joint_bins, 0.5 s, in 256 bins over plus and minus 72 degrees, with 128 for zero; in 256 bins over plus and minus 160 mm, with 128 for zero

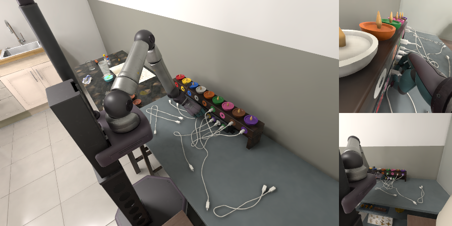R joints -36 66 -14 103 107 -44 19, 526 11 27, 49 -18 -86, -5 -98 18, 5, tips 16 33 106, 18 60 108, 7 45 63, -10 43 56, -22 42 51. Torso joints 777. Base. Camera -40 -634 801, 35 67 -65, 82 -55 -13

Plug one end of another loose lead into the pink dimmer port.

127 124 128 133 127 128 129 24 129 127 128 128 130 128 128 128 133 128 127 131 128 126 131 128 128 128 128
